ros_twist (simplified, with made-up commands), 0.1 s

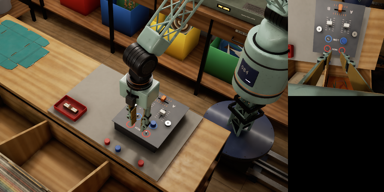R 867 113 139, -1 -1 -100, -43 90 0, 40. Base. Camera 1253 761 1154, -35 -56 -75, -87 49 4

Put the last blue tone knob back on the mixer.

twist: {linear: {x: 0.231, y: 0.003, z: -0.034}, angular: {x: 0.03, y: 0.00, z: 0.00}}
gripper: {position: 0.040}
cmd_vel: {linear: {x: 0.000, y: 0.000}, angular: {z: 0.00}}
